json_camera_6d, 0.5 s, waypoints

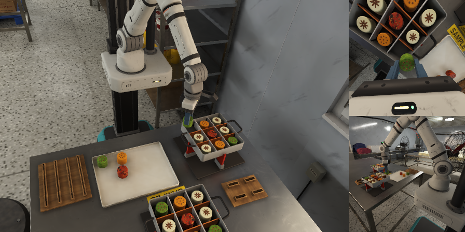R 60 11 1126, -8 75 66, -35 60 -72, 39. Base. Camera 933, 8 -74 -67
{"arm": {"position": [0.060, 0.011, 1.126], "rotation": [0.935, 0.286, -0.209, -0.345, 0.601, -0.721], "gripper": 0.039}, "base": [0.000, 0.000, 0.000]}

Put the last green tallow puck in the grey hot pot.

{"arm": {"position": [0.083, 0.010, 1.145], "rotation": [0.935, 0.284, -0.211, -0.346, 0.605, -0.717], "gripper": 0.029}, "base": [0.000, 0.000, 0.000]}
